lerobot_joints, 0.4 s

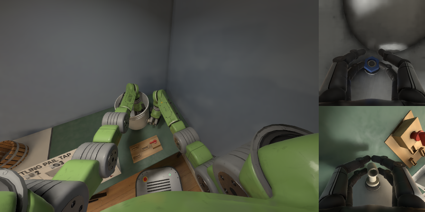R joints -15 2 53 38 148 128 3, 480 -35 69, -22 18 -96, -81 51 28, 0, tips 18 -10 142, 18 6 141, -18 20 146, -18 -18 145. L joints -10 42 15 23 147 129 -64, 535 55 69, -42 -16 -89, 82 -50 -29, 27, tips 18 21 147, 18 -21 146, -18 -23 147, -18 23 147. Torso joints 723. Base. Camera 105 -11 819, 57 -9 -82, -15 -99 0
{"right_j1.pos": -14.6, "right_j2.pos": 1.7, "right_j3.pos": 53.1, "right_j4.pos": 37.7, "right_j5.pos": 147.8, "right_j6.pos": 128.0, "right_j7.pos": 3.3, "right_grip.pos": 0, "right_thumb_x.pos": 18.3, "right_thumb_y.pos": -9.5, "right_thumb_z.pos": 142.2, "right_index_x.pos": 18.4, "right_index_y.pos": 6.1, "right_index_z.pos": 141.1, "right_middle_x.pos": -18.4, "right_middle_y.pos": 19.5, "right_middle_z.pos": 145.9, "right_ring_x.pos": -18.4, "right_ring_y.pos": -17.7, "right_ring_z.pos": 145.0, "left_j1.pos": -10.5, "left_j2.pos": 42.0, "left_j3.pos": 14.8, "left_j4.pos": 23.5, "left_j5.pos": 147.2, "left_j6.pos": 129.2, "left_j7.pos": -63.8, "left_grip.pos": 21, "left_thumb_x.pos": 18.4, "left_thumb_y.pos": 21.3, "left_thumb_z.pos": 146.8, "left_index_x.pos": 18.4, "left_index_y.pos": -21.3, "left_index_z.pos": 146.4, "left_middle_x.pos": -18.4, "left_middle_y.pos": -23.2, "left_middle_z.pos": 146.7, "left_ring_x.pos": -18.4, "left_ring_y.pos": 23.5, "left_ring_z.pos": 146.8, "t1.pos": 722.9, "forward.pos": 0.0, "left.pos": 0.0, "turn_left.pos": 0.0}

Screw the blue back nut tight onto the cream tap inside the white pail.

{"right_j1.pos": -6.9, "right_j2.pos": 33.5, "right_j3.pos": 26.7, "right_j4.pos": 14.6, "right_j5.pos": 157.2, "right_j6.pos": 135.3, "right_j7.pos": -10.4, "right_grip.pos": 0, "right_thumb_x.pos": 18.3, "right_thumb_y.pos": -6.0, "right_thumb_z.pos": 141.5, "right_index_x.pos": 18.4, "right_index_y.pos": 0.3, "right_index_z.pos": 138.8, "right_middle_x.pos": -18.4, "right_middle_y.pos": -1.1, "right_middle_z.pos": 137.6, "right_ring_x.pos": -18.4, "right_ring_y.pos": 1.5, "right_ring_z.pos": 138.0, "left_j1.pos": -10.3, "left_j2.pos": 41.3, "left_j3.pos": 17.6, "left_j4.pos": 21.0, "left_j5.pos": 147.8, "left_j6.pos": 128.9, "left_j7.pos": -64.0, "left_grip.pos": 21, "left_thumb_x.pos": 18.4, "left_thumb_y.pos": 21.4, "left_thumb_z.pos": 146.9, "left_index_x.pos": 18.4, "left_index_y.pos": -21.1, "left_index_z.pos": 146.6, "left_middle_x.pos": -18.4, "left_middle_y.pos": 13.7, "left_middle_z.pos": 128.8, "left_ring_x.pos": -18.4, "left_ring_y.pos": -13.5, "left_ring_z.pos": 128.8, "t1.pos": 720.0, "forward.pos": 0.0, "left.pos": -0.1, "turn_left.pos": 0.0}
